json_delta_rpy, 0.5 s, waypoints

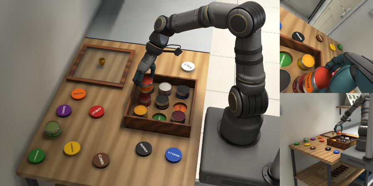R 413 -112 949, 1 0 -100, 58 82 0, 45, tips 13 9 104, 18 67 105, 3 66 105. Base. Camera 233 846 1887, 14 -68 -72, -98 -20 -1

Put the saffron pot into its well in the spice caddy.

{"arm": {"position": {"x": -137.4, "y": 9.8, "z": -13.3}, "rotation": {"roll": 0.2, "pitch": 0.4, "yaw": 0.1}, "grip": 0.37, "thumb": {"thumb_x": 1.6, "thumb_y": 21.8, "thumb_z": -3.9}, "index": {"index_x": -0.7, "index_y": -14.8, "index_z": -2.3}, "middle": {"middle_x": 0.3, "middle_y": -7.5, "middle_z": -1.4}}, "base": {"forward": 0.0, "left": 0.1, "turn_left": 0.0}}
